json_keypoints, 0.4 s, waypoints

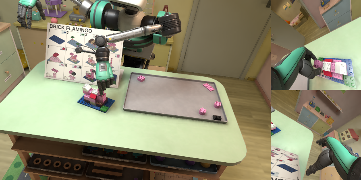R 497 -360 1106, 0 0 -100, 100 0 0, 96, tips 15 -12 123, 21 106 124, 4 106 125, -13 107 122, -28 104 102. L 622 31 890, -1 1 -100, -88 -47 0, 16, tips 15 -24 124, 15 -65 125, 7 -45 63, -10 -42 56, -22 -42 51. Base. Camera 1286 357 1499, -75 -18 -63, -29 95 7
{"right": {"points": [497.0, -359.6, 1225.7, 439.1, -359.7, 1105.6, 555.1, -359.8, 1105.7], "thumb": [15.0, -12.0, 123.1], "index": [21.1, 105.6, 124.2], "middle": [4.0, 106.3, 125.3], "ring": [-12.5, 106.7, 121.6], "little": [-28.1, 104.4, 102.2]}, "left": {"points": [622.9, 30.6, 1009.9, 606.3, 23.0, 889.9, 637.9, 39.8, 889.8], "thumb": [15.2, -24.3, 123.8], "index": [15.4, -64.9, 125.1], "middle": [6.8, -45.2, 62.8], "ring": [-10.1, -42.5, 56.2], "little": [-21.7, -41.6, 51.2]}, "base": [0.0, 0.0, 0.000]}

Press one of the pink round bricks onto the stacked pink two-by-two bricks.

{"right": {"points": [497.5, -359.4, 1225.6, 439.6, -359.6, 1105.6, 555.6, -359.7, 1105.6], "thumb": [14.9, -12.0, 123.1]}, "left": {"points": [622.9, 30.2, 1004.9, 613.1, 26.2, 884.9, 631.5, 36.1, 884.9], "thumb": [17.1, -41.7, 119.5], "index": [18.0, -47.6, 119.5], "middle": [6.8, -45.3, 62.9], "ring": [-10.3, -42.7, 55.8], "little": [-21.1, -41.2, 51.6]}, "base": [-0.2, 0.1, 0.000]}
